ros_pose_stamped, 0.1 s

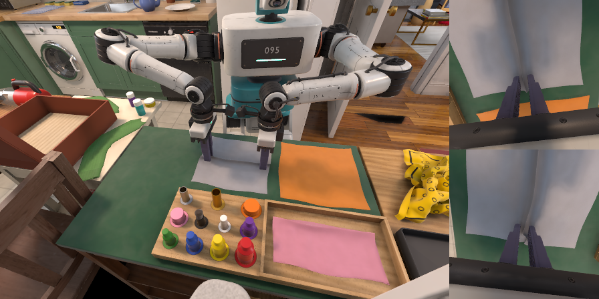R 354 -230 13, 0 0 -100, 97 -24 0, 16. L 401 -37 14, 0 0 -100, -97 23 0, 16. Base. Camera 873 -146 553, -71 -3 -70, 0 100 -5
right_pose: {position: {x: 0.3537, y: -0.2302, z: 0.0134}, orientation: {x: 0.787, y: 0.617, z: -0.001, w: 0.001}}
right_gripper: {position: 0.0164}
left_pose: {position: {x: 0.4012, y: -0.0368, z: 0.0135}, orientation: {x: -0.619, y: 0.786, z: -0.001, w: 0.000}}
left_gripper: {position: 0.0162}
base: {forward: 0.0000, left: 0.0000, turn_left: 0.000}

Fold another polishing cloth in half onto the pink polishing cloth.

right_pose: {position: {x: 0.3538, y: -0.2301, z: 0.0094}, orientation: {x: 0.787, y: 0.617, z: -0.003, w: 0.001}}
right_gripper: {position: 0.0159}
left_pose: {position: {x: 0.4012, y: -0.0359, z: 0.0096}, orientation: {x: -0.619, y: 0.786, z: 0.000, w: 0.000}}
left_gripper: {position: 0.0156}
